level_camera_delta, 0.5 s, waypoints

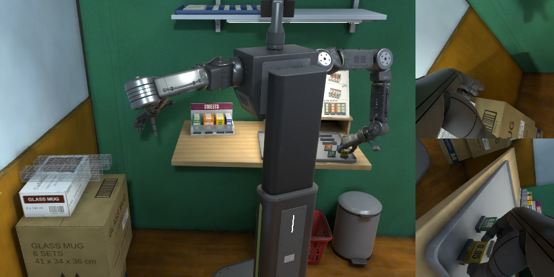R 647 768 1599, 3 85 53, -100 0 6, 19, tips 13 17 105, 12 62 105, 6 36 59, -8 33 53, -18 33 48. L -260 620 1506, 0 100 0, 72 0 -69, 81, tips 13 10 103, 18 -89 104, 3 -90 105, -11 -90 102, -24 -88 86. Base. Camera 802, 0 40 92, 100 0 0

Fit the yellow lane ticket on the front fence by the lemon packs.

R463463515500500500485t500505499i501494499m500501497r500500498l500501498 L500500500 B500500500
